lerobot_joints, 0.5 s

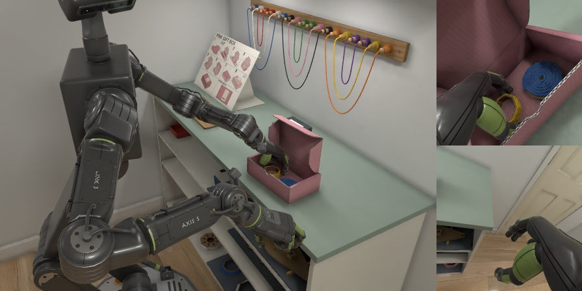R joints -39 68 26 124 47 -48 46, 394 -400 924, 13 15 -98, 97 -20 10, 62, tips 15 8 124, 24 85 126, 7 85 126, -10 41 66, -21 39 60. L joints 49 12 -68 85 14 -81 69, 534 1 837, 1 0 -100, -100 -8 -1, 61, tips 15 -8 124, 24 -84 125, 7 -84 125, -10 -40 66, -22 -39 60. Torso joints 461. Base. Camera 106 -1045 1614, 19 84 -51, 97 -23 -2
{"right_j1.pos": -38.6, "right_j2.pos": 68.0, "right_j3.pos": 26.0, "right_j4.pos": 124.3, "right_j5.pos": 46.6, "right_j6.pos": -48.4, "right_j7.pos": 46.0, "right_grip.pos": 64, "right_thumb_x.pos": 14.9, "right_thumb_y.pos": 8.5, "right_thumb_z.pos": 124.1, "right_index_x.pos": 23.7, "right_index_y.pos": 85.5, "right_index_z.pos": 125.5, "right_middle_x.pos": 6.7, "right_middle_y.pos": 85.0, "right_middle_z.pos": 125.6, "right_ring_x.pos": -9.8, "right_ring_y.pos": 40.7, "right_ring_z.pos": 66.1, "right_little_x.pos": -21.3, "right_little_y.pos": 38.8, "right_little_z.pos": 59.9, "left_j1.pos": 48.7, "left_j2.pos": 11.6, "left_j3.pos": -68.3, "left_j4.pos": 85.1, "left_j5.pos": 14.0, "left_j6.pos": -81.4, "left_j7.pos": 69.2, "left_grip.pos": 63, "left_thumb_x.pos": 15.2, "left_thumb_y.pos": -8.1, "left_thumb_z.pos": 124.4, "left_index_x.pos": 23.6, "left_index_y.pos": -83.6, "left_index_z.pos": 125.2, "left_middle_x.pos": 6.6, "left_middle_y.pos": -84.0, "left_middle_z.pos": 125.0, "left_ring_x.pos": -9.8, "left_ring_y.pos": -40.2, "left_ring_z.pos": 65.8, "left_little_x.pos": -21.6, "left_little_y.pos": -39.4, "left_little_z.pos": 59.9, "t1.pos": 460.6, "forward.pos": 0.0, "left.pos": 0.0, "turn_left.pos": 0.0}

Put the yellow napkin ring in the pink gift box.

{"right_j1.pos": -38.6, "right_j2.pos": 68.1, "right_j3.pos": 26.0, "right_j4.pos": 124.2, "right_j5.pos": 46.7, "right_j6.pos": -48.4, "right_j7.pos": 46.0, "right_grip.pos": 65, "right_thumb_x.pos": 15.0, "right_thumb_y.pos": 8.2, "right_thumb_z.pos": 124.1, "right_index_x.pos": 23.6, "right_index_y.pos": 85.8, "right_index_z.pos": 125.5, "right_middle_x.pos": 6.6, "right_middle_y.pos": 85.2, "right_middle_z.pos": 125.7, "right_ring_x.pos": -9.9, "right_ring_y.pos": 40.7, "right_ring_z.pos": 66.2, "right_little_x.pos": -21.0, "right_little_y.pos": 38.8, "right_little_z.pos": 59.9, "left_j1.pos": 51.5, "left_j2.pos": 11.8, "left_j3.pos": -65.6, "left_j4.pos": 90.0, "left_j5.pos": 16.6, "left_j6.pos": -87.9, "left_j7.pos": 67.5, "left_grip.pos": 61, "left_thumb_x.pos": 15.1, "left_thumb_y.pos": -10.0, "left_thumb_z.pos": 124.4, "left_index_x.pos": 23.7, "left_index_y.pos": -83.8, "left_index_z.pos": 125.2, "left_middle_x.pos": 6.6, "left_middle_y.pos": -84.1, "left_middle_z.pos": 125.0, "left_ring_x.pos": -9.9, "left_ring_y.pos": -40.3, "left_ring_z.pos": 65.9, "left_little_x.pos": -21.4, "left_little_y.pos": -39.5, "left_little_z.pos": 59.9, "t1.pos": 460.6, "forward.pos": 0.0, "left.pos": 0.0, "turn_left.pos": 0.0}
